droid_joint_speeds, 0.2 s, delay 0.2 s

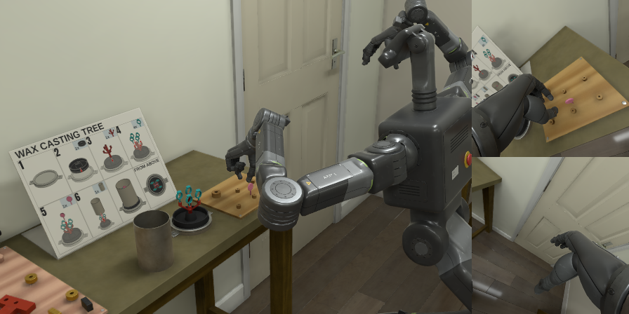R joints 156 79 -91 115 -78 105 -143, 345 -366 281, 0 0 -100, 100 0 0, 96, tips 15 -12 123, 21 106 124, 4 106 125, -13 107 122, -28 104 102. L joints 89 73 -64 127 69 -83 51, 455 292 75, 0 0 -100, -100 1 0, 7, tips 15 -31 124, 15 -63 125, 7 -44 74, -10 -40 66, -22 -39 60. Torso joints 192. Base. Camera -438 1416 787, 58 -70 -41, -78 -62 -4

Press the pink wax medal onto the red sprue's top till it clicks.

[0.00, 0.00, 0.00, 0.00, 0.00, 0.00, 0.00, 0.00, 0.000, 0.000, 0.000, 0.000, 0.000, 0.000, 0.000, 0.000, 0.000, 0.000, 0.000, 0.000, 0.000, 0.000, 0.000, -0.01, -0.06, -0.01, 0.03, -0.05, -0.04, 0.08, 0.93, 0.000, 0.000, 0.000, 0.000, 0.000, 0.000, 0.000, 0.000, 0.000, 0.000, 0.000, 0.000, 0.000, 0.000, 0.000, 0.000, 0.000, 0.000, 0.00]
